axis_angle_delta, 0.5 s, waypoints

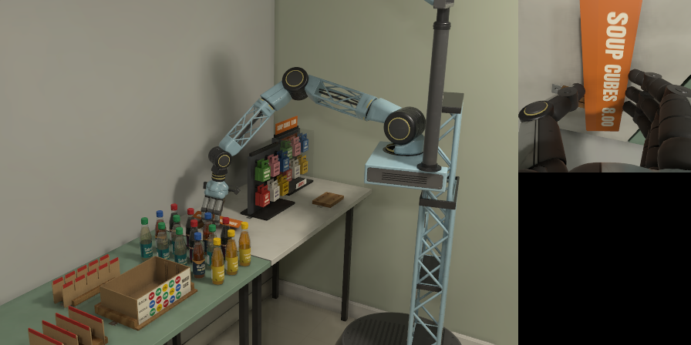R 845 126 851, 11 0 -99, -5 100 -1, 66, tips 0 -44 176, 30 45 178, 0 45 178, -30 45 178. Base. Camera -190 2467 1901, 32 -90 -31, -94 -33 0

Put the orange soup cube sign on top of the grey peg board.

position: -19.2 -0.3 0.4; rotation: 0.12 0.35 -0.93 17.2; gripper: 5.1; thumb: 0.0 0.9 -0.1; index: 0.0 -0.4 0.0; middle: 0.0 -0.3 0.0; ring: 0.0 -0.4 0.0
base: 0.0 0.0 0.0
